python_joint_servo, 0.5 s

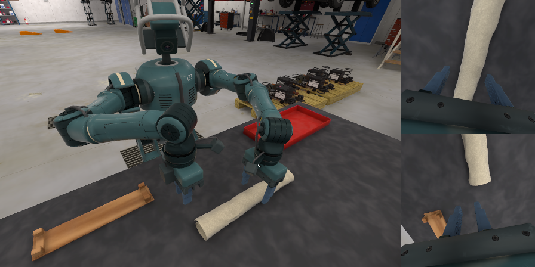R joints 100 33 -82 71 -86 105 -50, 553 -211 138, 0 1 -100, 100 -1 0, 26. L joints 101 -6 -110 32 -62 85 -55, 609 0 69, 1 -10 -99, -100 0 -1, 72. Torso joints 244. Base. Camera 818 -335 525, -69 45 -57, 55 84 1
right.servo_j([1.741, 0.575, -1.436, 1.244, -1.502, 1.827, -0.872])
right.gripper.move(0.026)
left.servo_j([1.769, -0.100, -1.911, 0.553, -1.082, 1.491, -0.959])
left.gripper.move(0.072)
torso.move(0.244)
base.move(0.000, 0.000, 0.000)

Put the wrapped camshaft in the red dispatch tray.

right.servo_j([1.741, 0.573, -1.435, 1.240, -1.501, 1.829, -0.874])
left.servo_j([1.755, -0.108, -1.934, 0.566, -1.104, 1.485, -0.943])
